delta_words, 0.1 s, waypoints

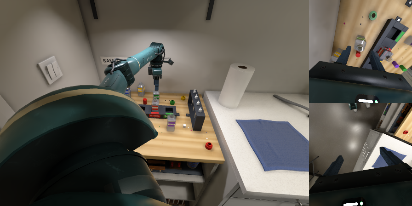R 378 177 3, 0 100 0, -50 0 87, 110. L 10 409 699, -1 100 0, 10 0 -100, 56. Base. Head 60 38. Camera 1416, 0 61 79, 100 0 0

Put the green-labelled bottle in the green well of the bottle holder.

R down 1 L down 12 away 1 cw 1 B500500500
